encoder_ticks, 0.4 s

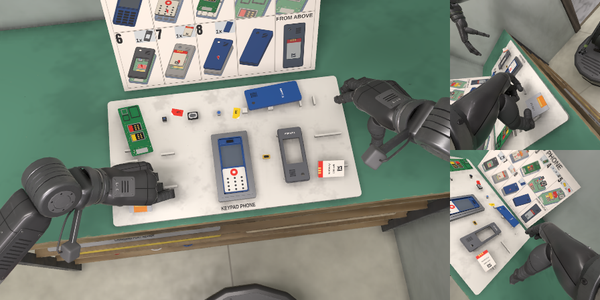R joints 109 62 -77 114 82 -76 34, 507 -231 129, 0 0 -100, 94 34 0, 96, tips 15 -12 123, 21 106 124, 4 106 125, -13 107 122, -28 104 102. L joints 82 61 -61 114 106 -70 -51, 450 180 38, 22 -3 -98, 11 99 -1, 28, tips 16 -18 107, 16 -77 107, 6 -43 74, -10 -40 66, -21 -39 59. Torso joints 171. Base. Camera 250 44 892, 30 -3 -95, -13 -99 -1
3289,2754,1176,3347,2983,1178,2432,96,15,-12,123,21,106,124,4,106,125,-13,107,122,-28,104,102,2981,2744,1350,3347,3259,1247,1471,28,16,-18,107,16,-77,107,6,-43,74,-10,-40,66,-21,-39,59,171,0,0,2048

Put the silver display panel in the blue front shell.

3289,2754,1176,3346,2983,1178,2432,96,15,-12,123,21,106,124,4,106,125,-13,107,122,-28,104,102,2962,2781,1352,3369,3248,1266,1470,29,15,-16,107,16,-77,107,6,-44,74,-10,-40,66,-21,-39,59,171,0,0,2048
